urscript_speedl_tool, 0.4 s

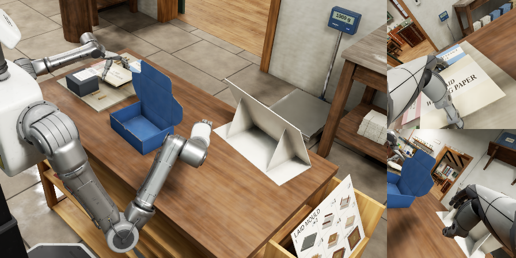R 68 997 1181, 12 84 54, 17 -55 82, 64, tips 12 11 134, 25 91 136, 6 91 136, -12 91 131. L -345 1135 1839, 10 99 -10, -69 -1 -72, 104, tips 7 26 126, 25 -125 126, 7 -125 127, -11 -125 124. Base. Camera 1189, 3 63 78, 100 -5 0

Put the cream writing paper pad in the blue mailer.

speedl(in_tool([0.000, 0.000, 0.000, 0.00, 0.00, 0.00]), a=5) # right
rq_move(97) # right
set_thumb([0.000, 0.000, 0.000]) # right
set_index([0.000, 0.000, 0.000]) # right
set_middle([0.000, 0.000, 0.000]) # right
set_ring([0.000, 0.000, 0.000]) # right
speedl(in_tool([0.050, -0.013, -0.012, 0.00, 0.00, 0.00]), a=5) # left
rq_move(0) # left
set_thumb([0.000, 0.000, 0.000]) # left
set_index([0.000, 0.000, 0.000]) # left
set_middle([0.000, 0.000, 0.000]) # left
set_ring([0.000, 0.000, 0.000]) # left
set_base([0.000, 0.000, 0.000])
